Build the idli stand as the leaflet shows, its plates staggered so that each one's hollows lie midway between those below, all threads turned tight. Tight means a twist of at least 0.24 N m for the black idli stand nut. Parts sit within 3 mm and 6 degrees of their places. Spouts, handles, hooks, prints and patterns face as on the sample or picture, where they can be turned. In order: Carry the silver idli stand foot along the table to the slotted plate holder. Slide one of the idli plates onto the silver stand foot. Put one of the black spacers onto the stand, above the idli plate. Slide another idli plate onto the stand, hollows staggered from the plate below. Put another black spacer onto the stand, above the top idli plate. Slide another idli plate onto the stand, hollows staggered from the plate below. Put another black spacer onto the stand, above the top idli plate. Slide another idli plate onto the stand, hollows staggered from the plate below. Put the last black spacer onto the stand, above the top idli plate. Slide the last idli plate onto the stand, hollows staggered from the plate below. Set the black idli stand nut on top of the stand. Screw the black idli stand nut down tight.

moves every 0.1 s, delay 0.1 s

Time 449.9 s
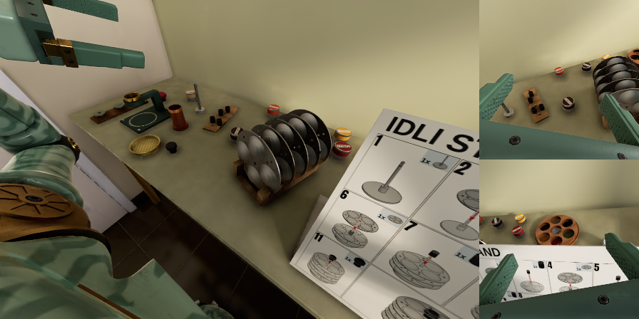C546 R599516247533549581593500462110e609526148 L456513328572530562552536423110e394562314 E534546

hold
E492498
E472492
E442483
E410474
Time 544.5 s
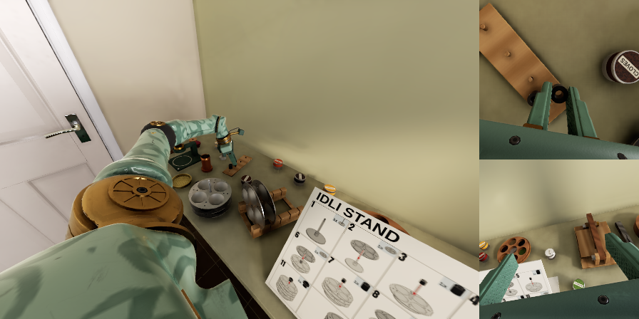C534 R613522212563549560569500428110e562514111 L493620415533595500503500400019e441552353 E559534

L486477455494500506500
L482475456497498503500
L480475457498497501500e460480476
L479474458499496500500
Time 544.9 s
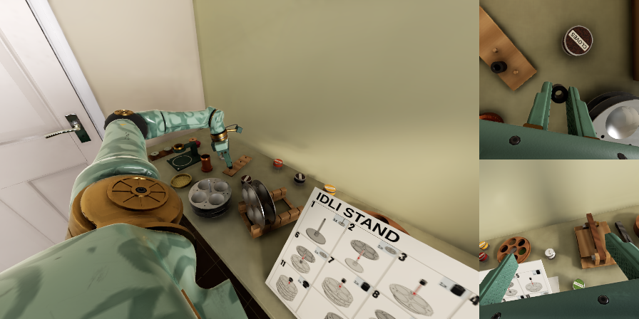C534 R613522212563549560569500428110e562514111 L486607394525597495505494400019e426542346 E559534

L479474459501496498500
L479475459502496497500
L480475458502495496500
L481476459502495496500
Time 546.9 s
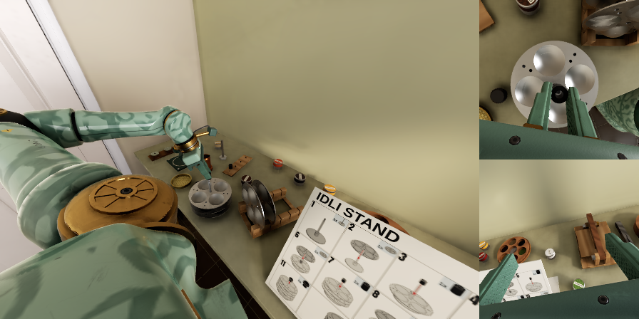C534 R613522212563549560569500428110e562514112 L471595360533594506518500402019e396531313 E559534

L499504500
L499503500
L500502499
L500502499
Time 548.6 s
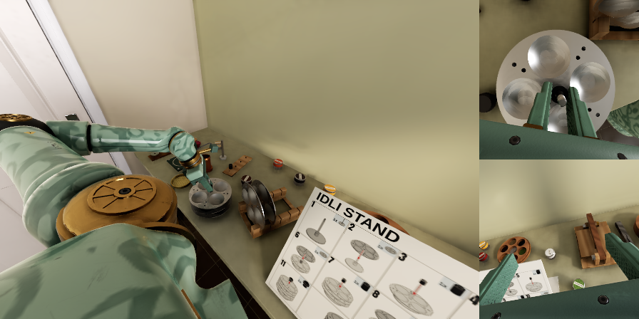C534 R613522212563549560569500428110e562514112 L471610360533594506518500402019e397535317 E559534

hold
L500501500
L500500500500500500515
L500500500
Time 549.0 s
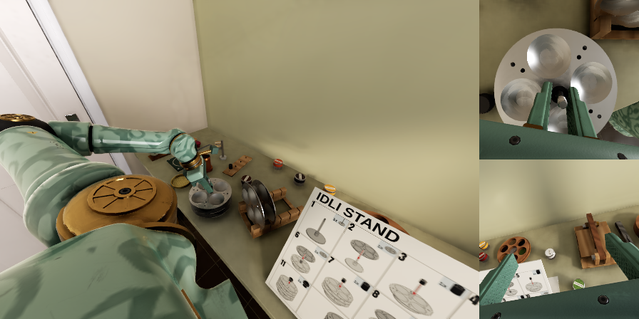C534 R613522212563549560569500428110e562514112 L471611360533594506518500402019e397535317 E559534

hold
hold
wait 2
L495496499
L489490498500499500503
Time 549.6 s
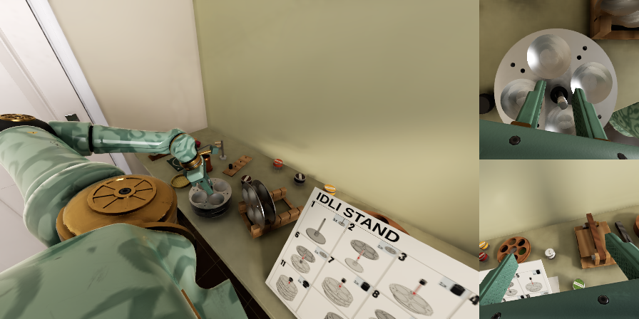C534 R613522212563549560569500428110e562514112 L471611360533594506518500402034e397535317 E559534

L482480496
L478472495499499501491
L486472497495494503500
L498476500491490506494e505491508
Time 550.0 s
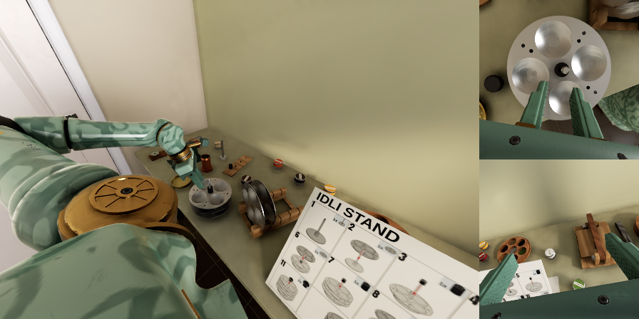C534 R613522212563549560569500428110e562514112 L464603359532594506520500402029e394531309 E559534

L507482502489488507500
L511486503489488507500
L513488502490488507500
L514489502490487507500
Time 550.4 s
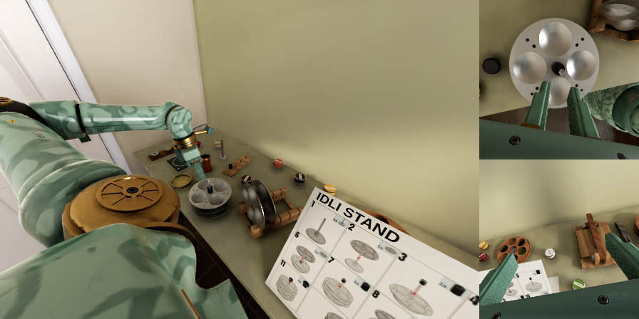C534 R613522212563549560569500428110e562514111 L466594360521598495539487409023e398528316 E559534

L515490502490487507500
L515491503490488507500
L515492502490488507500
L516493502490487507500
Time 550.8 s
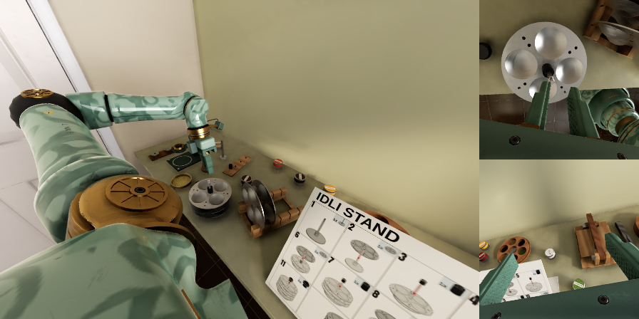C534 R613522212563549560569500428110e562514112 L472590361513598485555480419023e406527327 E559534

L517494502490487507500
L517495502490487507500
L517496502491487507500
L518497502491487507500
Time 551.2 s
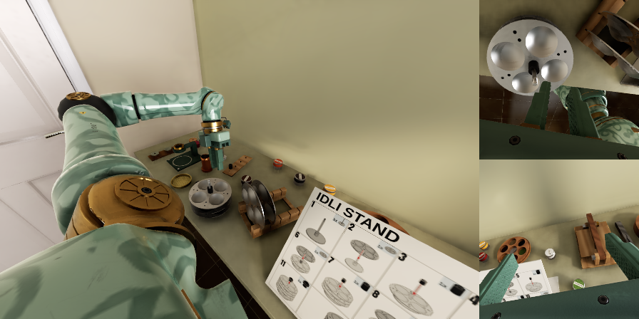C534 R613522212563549560569500428110e562514112 L480587362506595470575476438023e415530337 E559534

L519498502491487507500
L519499502491486507500
L519500501491486507500
L520500501491486507500
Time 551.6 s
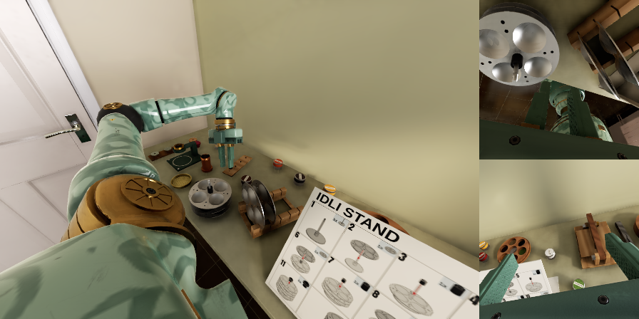C534 R613522212563549560569500428110e562514112 L487586363503591460587478456023e425538345 E559534

L520501502492486507500
L521503502492486506500
L521504501492486506500
L520503501492486506500
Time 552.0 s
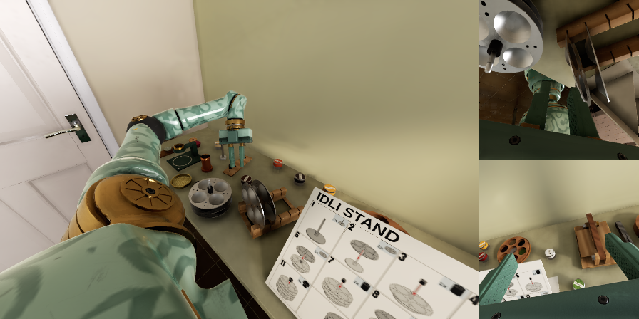C534 R613522212563549560569500428110e562514112 L497587363503586448596483479023e435547351 E559534

L519504500492486506500
L519504500492485505500
L518504499492485504500
L517503498493485504500
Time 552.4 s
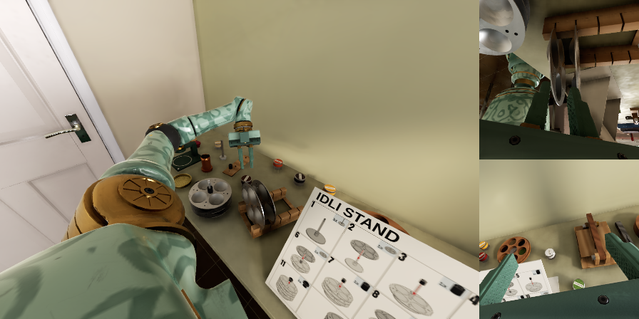C534 R613522212563549560569500428110e562514112 L506589363509578438600492505023e443554353 E559534

L514501497493484503500
L510499496493484502500e494502498
L504499493495485501500
L501499491496487500500
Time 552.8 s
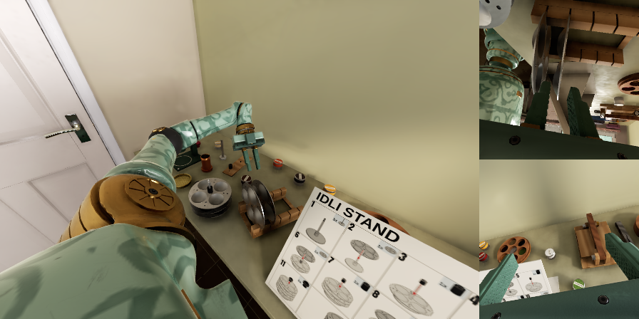C534 R613522212563549560569500428110e562514111 L512590362521572434596499529023e444556353 E559534

L500503492497492499500
L501508495
L501507497
hold
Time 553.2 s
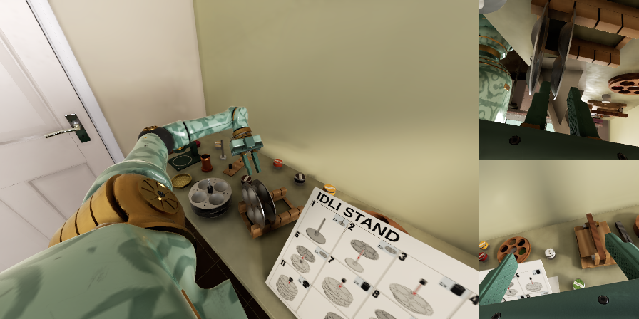C534 R613522212563549560569500428110e562514112 L512592359528570434592499539023e439555352 E559534

hold
hold
L501504499500500500497
L502508498500500500496
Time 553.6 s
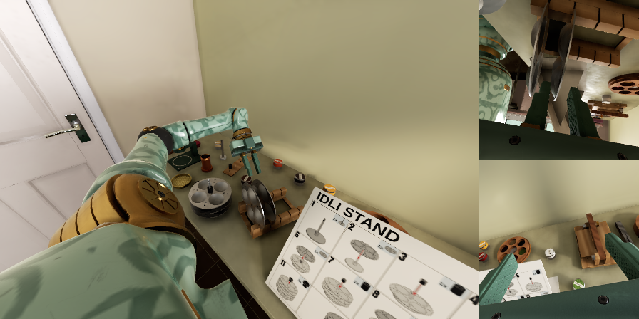C534 R613522212563549560569500428110e562514112 L512592359528570434592499539021e439555352 E559534

L503514496
L503517494501500501500
L503515494
L501510496
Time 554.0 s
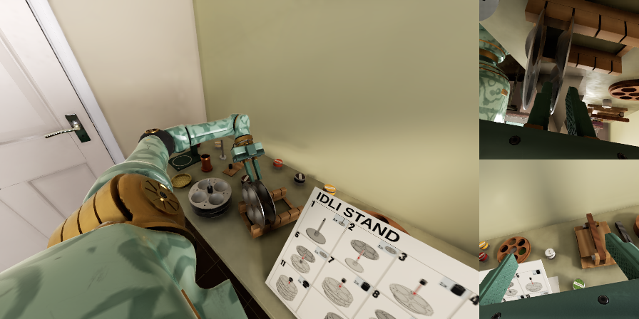C534 R613522212563549560569500428110e562514111 L514599357528570435592500539019e439557351 E559534

L500505498
L500502500
L500501500
hold
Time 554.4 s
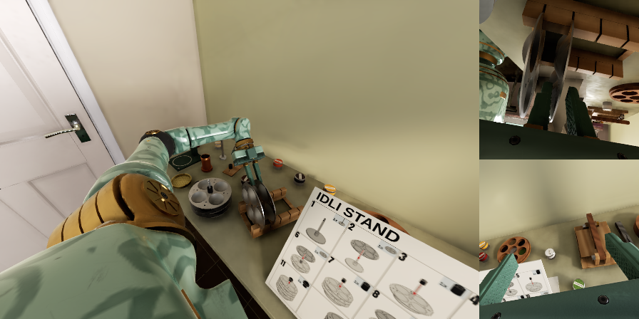C534 R613522212563549560569500428110e562514112 L514601356528570435592500539019e439558351 E559534

hold
L500499500500500500481
hold
hold
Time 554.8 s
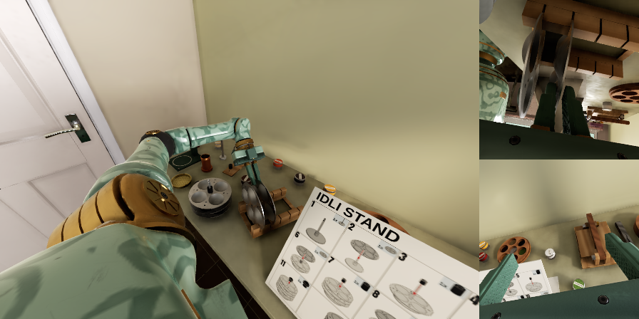C534 R613522212563549560569500428110e562514112 L514601356528570435592500539010e439558351 E559534

hold
L499499500
L499493499
L499485499
L499472499500500499500
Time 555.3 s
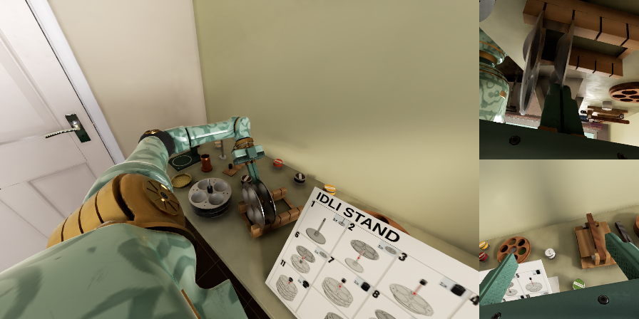C534 R613522212563549560569500428110e562514111 L514599356528571435592500539001e439557351 E559534

L500464500499501498500
L502469501499502493500
L504479503498503486500
L504487504498504483500
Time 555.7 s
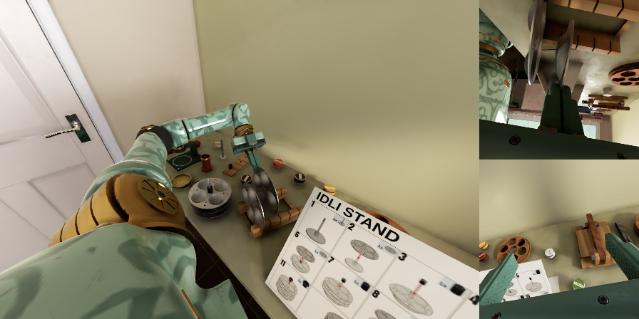C534 R613522212563549560569500428110e562514112 L515586356532568434593493537001e438554352 E559534

L503493504498504482500
L503495503498502482500
L502495502498501482500
L500494502498500481500
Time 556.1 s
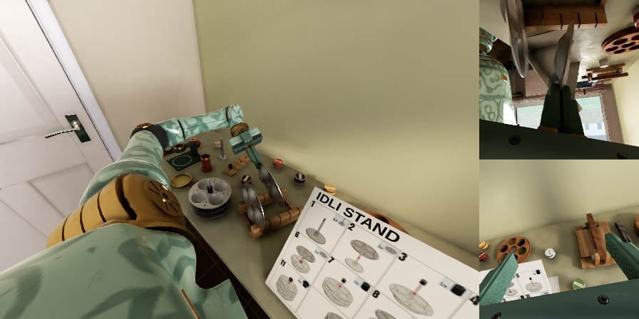C534 R613522212563549560569500428110e562514111 L516583358546555430589469534001e435553351 E559534

L499494501499499481500
L497495499499497482500
L496495497499495483500
L494494497499493484500
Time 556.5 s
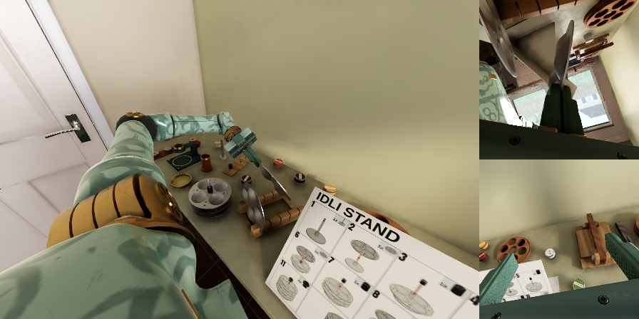C534 R613522212563549560569500428110e562514111 L516581358559540430577448536001e430544349 E559534

L491495497500491484500
L488496497501488485500
L486496496501487487500
L484497495502486489500
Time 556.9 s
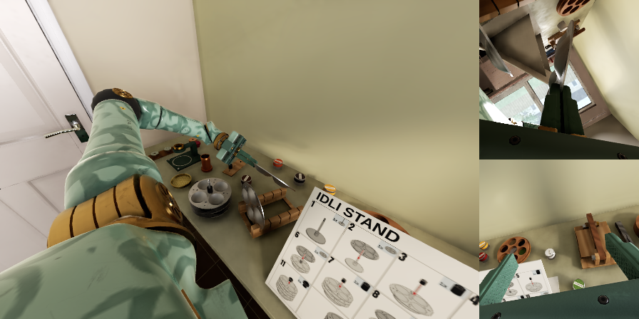C534 R613522212563549560569500428110e562514111 L511580357579522443554430547001e426529345 E559534

L482499496504485491500
L480501496505484493500
L479502495505484494500
L478502495506484495500
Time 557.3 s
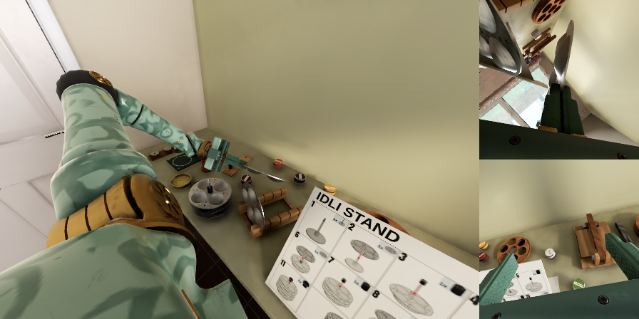C534 R613522212563549560569500428110e562514111 L503580355593515465532422553001e420520338 E559534

L478502496507484496500
L477503496507484497500
L477504496508485498500
L476504497509485499500e488493483
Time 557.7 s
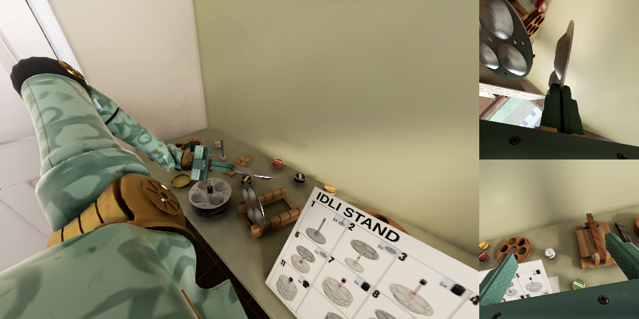C534 R613522212563549560569500428110e562514112 L494581354599512488516416551001e414514330 E559534

L475504497509485499500e488495483
L475505497510485499500e487499483
L475505497511486500500
L475505498511486501500
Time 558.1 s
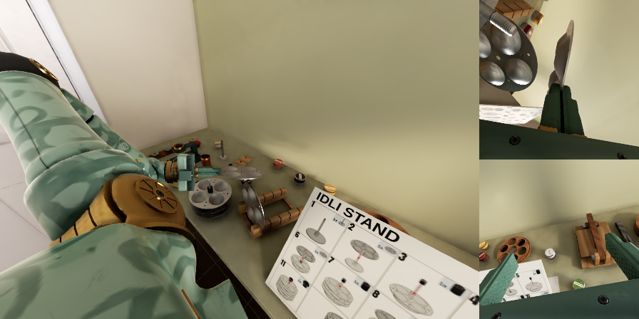C534 R613522212563549560569500428110e562514112 L482584352598510517503408539001e408512322 E559534

L475505498511486501500
L474505497512487501500
L474505497513487501500
L474505498513487502500
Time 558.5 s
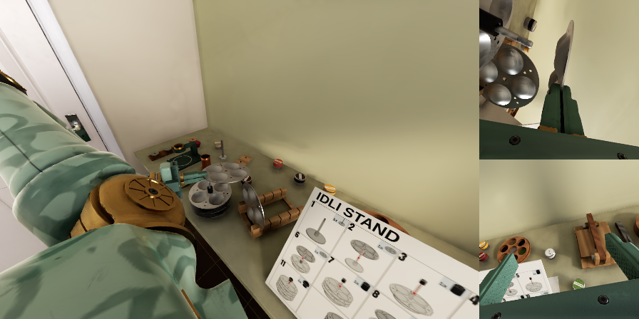C534 R613522212563549560569500428110e562514112 L470586351592507539499402521001e401514313 E559534

L475506498512488502500e491509488
L477509498511490502500e493513495
L482514499509492502500e493518499
L490516500506495501500e497517508
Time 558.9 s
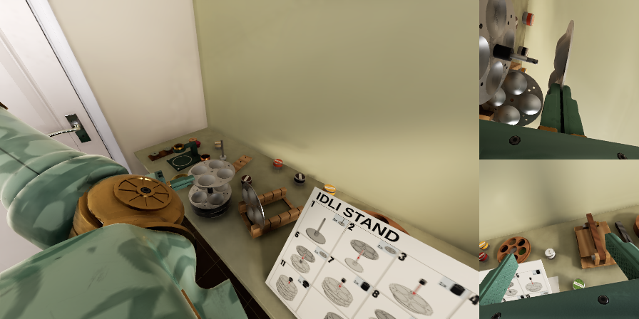C534 R613522212563549560569500428110e562515112 L460590351583502556500400504001e396519307 E559534

L497514500e501514511
L500508500e501508506
hold
hold
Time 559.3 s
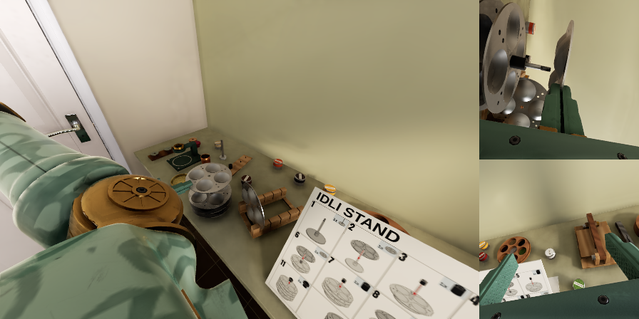C534 R613522212563549560569500428110e562514111 L458595351581500558500400500001e395525309 E559534

hold
L500500500
L500501500
L499502500
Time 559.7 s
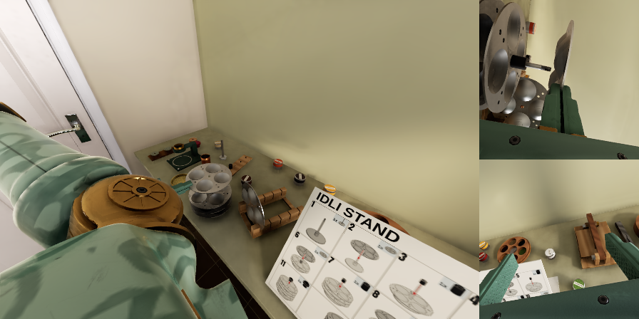C534 R613522212563549560569500428110e562514111 L458595351582500558500400500001e396525309 E559534

L498504500
L498505500
L499505500500499500500
L499505500
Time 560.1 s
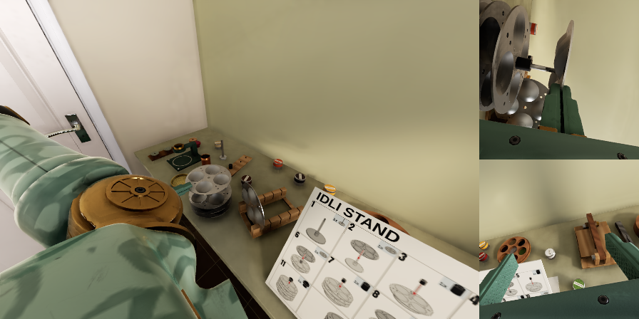C534 R613522212563549560569500428110e562514111 L457597351581500558500400500001e395527310 E559534

L499504500
L499504500
L500504500
L500503500e504503509
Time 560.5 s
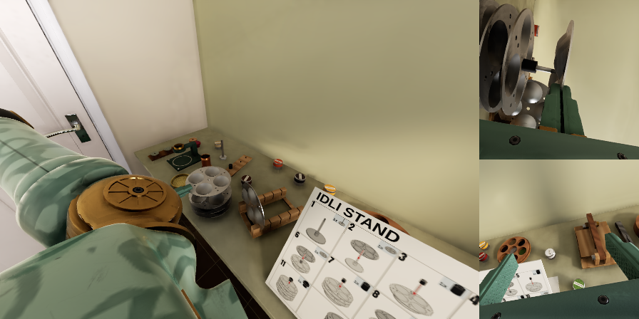C534 R613522212563549560569500428110e562514112 L457599351581501558501400500001e395529311 E559534

Le505501510
hold
L500500500
hold
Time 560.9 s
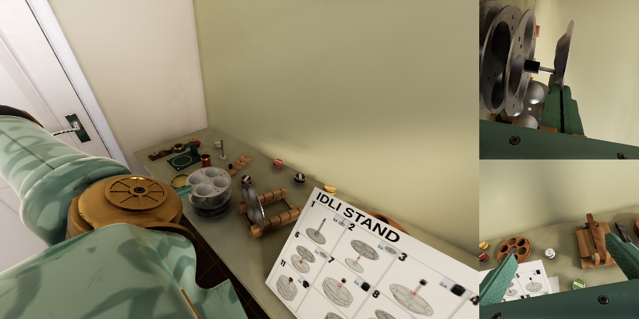C534 R613522212563549560569500428110e562514111 L457600351581501559501400500001e396529313 E559534

hold
L500499500
Le502500503
L500501500e508500515
L501506500500501500500e515502527
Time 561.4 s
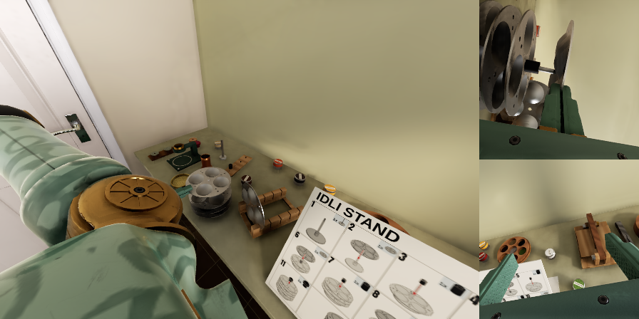C534 R613522212563549560569500428110e562514112 L457600351581501558501400500001e397529314 E559534

L501512500499501501500e516505528
L500515500499500502500e516509526
L500514500498500503500e514507521
L500513501497500504500e511502515
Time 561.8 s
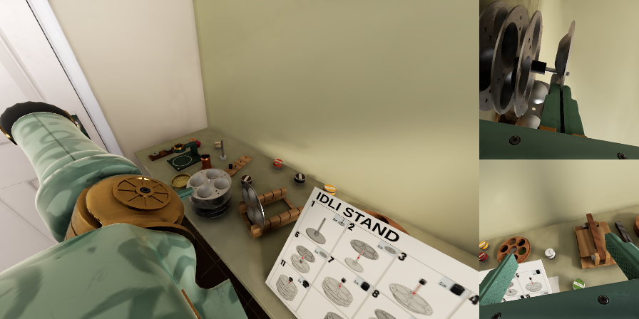C534 R613522212563549560569500428110e562514112 L457604351581501558501400500002e403532326 E559534

L500511501
L500509500
L499507500
L499506500497501505510
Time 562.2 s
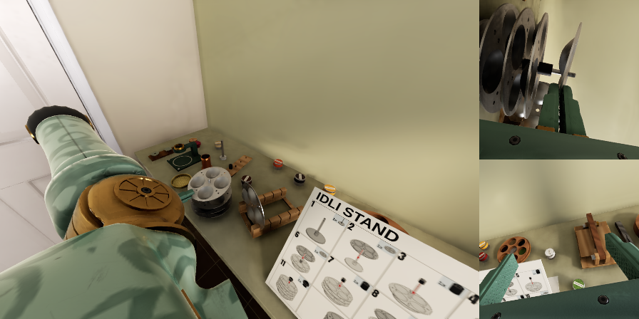C534 R613522212563549560569500428110e562515112 L457606351581500558500400500004e406534329 E559534

Le505495504
hold
hold
hold
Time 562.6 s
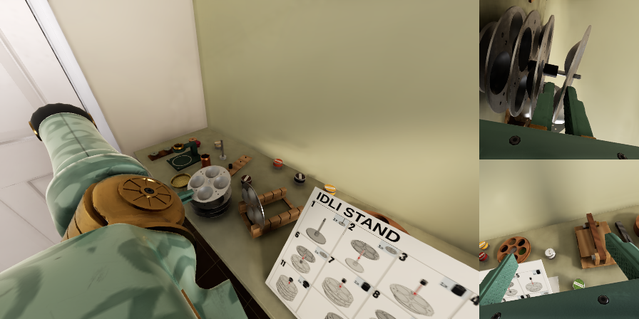C534 R613522212563549560569500428110e562514111 L457607351582505557504400502014e407533330 E559534

hold
hold
L500500500
hold
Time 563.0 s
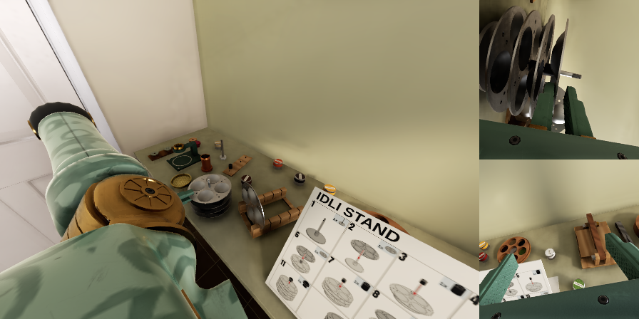C534 R613522212563549560569500428110e562514112 L457607351582505557505400503014e407533330 E559534

hold
hold
hold
L500501500
hold
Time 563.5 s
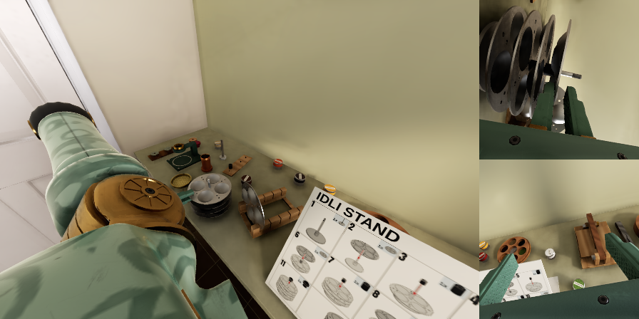C534 R613522212563549560569500428110e562514112 L457607351582506557505400503014e407533330 E559534

hold
hold
L494499495500499500500e504500505
L487497490499499500500e508499509
L479492486499500500500e509496509
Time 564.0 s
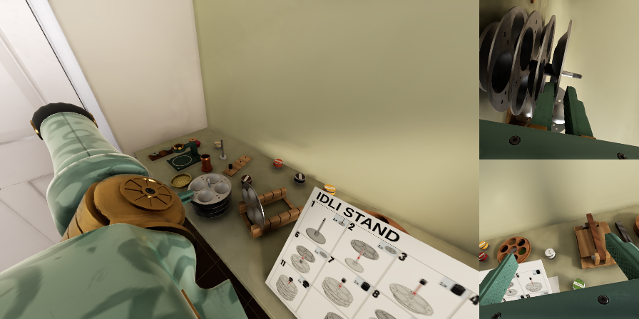C534 R613522212563549560569500428110e562514112 L456608350581506558505400503014e408533331 E559534

L475488485500502501517e510494508
L482487497500509503500e509485505
L492487512500515504523
L497488520500517505500
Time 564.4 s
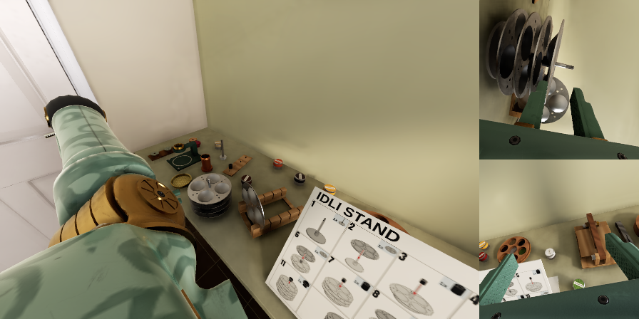C534 R613522212563549560569500428110e562514112 L448604345583508556507400504030e412529334 E559534

L498490520501518505500
L499491520501518505500
L501491520502517505500
L502491520503517505500
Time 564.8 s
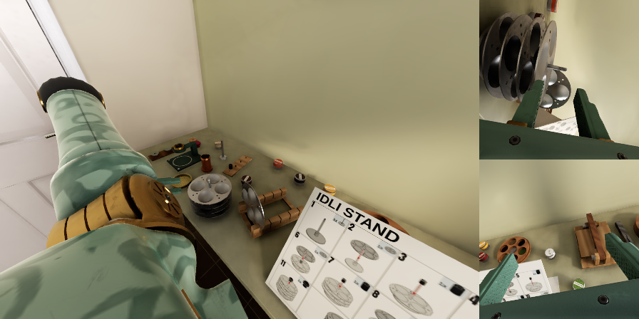C534 R613522212563549560569500428110e562514112 L446600353594514532515401500039e415521334 E559534

L503492519503517505500
L505492519504517505500
L507493520505517504500
L508494520506517504500
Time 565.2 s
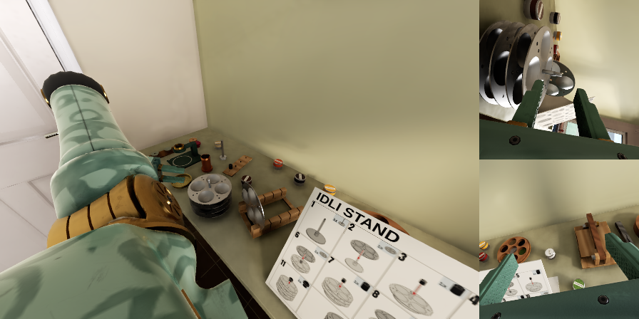C534 R613522212563549560569500428110e562514112 L448596363598522503522403490039e417520335 E559534

L509494520507516504500
L511495520507515504500
L512497520508515504500
L514498520509515505500
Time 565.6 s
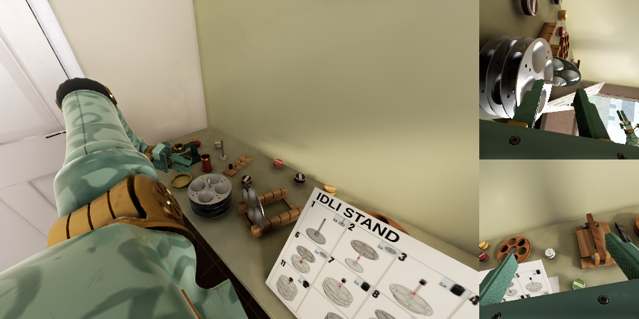C534 R613522212563549560569500428110e562514112 L452593372594528480523406475039e419524338 E559534

L516499520510515505500
L517500521511514505500
L518502522512513505500
L519504521512512505500
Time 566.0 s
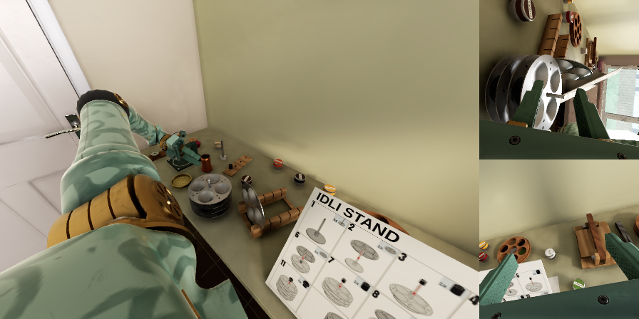C534 R613522212563549560569500428110e562514112 L459593382585539464522413456039e422530342 E559534

L520505521513511506500
L520507522514509507500
L520509523515508507500
L520510522515507508500
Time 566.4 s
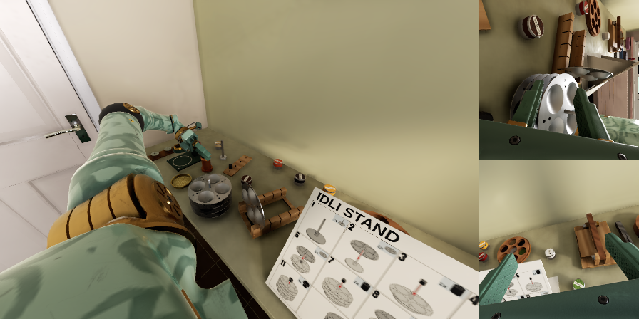C534 R613522212563549560569500428110e562514111 L467595390575552459519424438039e426539346 E559534

L520511523515506509500
L518513523515505510500
L517515522515503510500
L515515522515502511500
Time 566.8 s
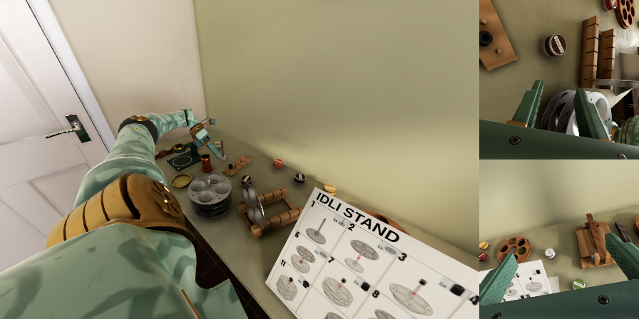C534 R613522212563549560569500428110e562514112 L477601401561572466520445419039e432548349 E559534

L513515522515501512500
L511516522515500512500
L509517522515499512500
L506518521514498513500
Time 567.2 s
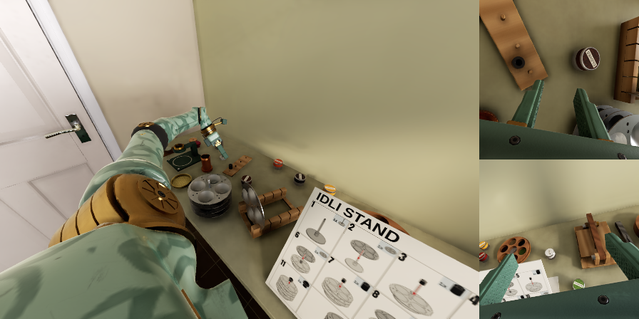C534 R613522212563549560569500428110e562514112 L483608411547587483526468409039e436552351 E559534

L504518520513496513500
L502521518512496512500
L501522515510497510500
L502520509506498506500
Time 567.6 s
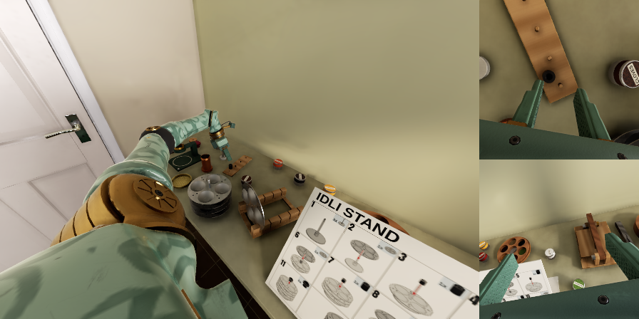C534 R613522212563549560569500428110e562514112 L485616420530595503534492406039e440556352 E559534

L501516504503499503500
L500510500
hold
hold
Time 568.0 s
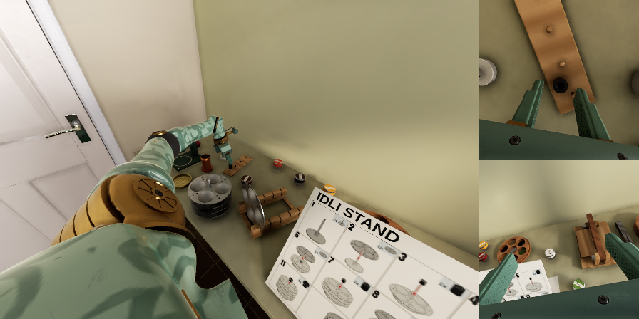C534 R613522212563549560569500428110e562514111 L486623422524597509536500407039e443559352 E559534

hold
L501502500500500500497
L502506501500501500495
L503511501
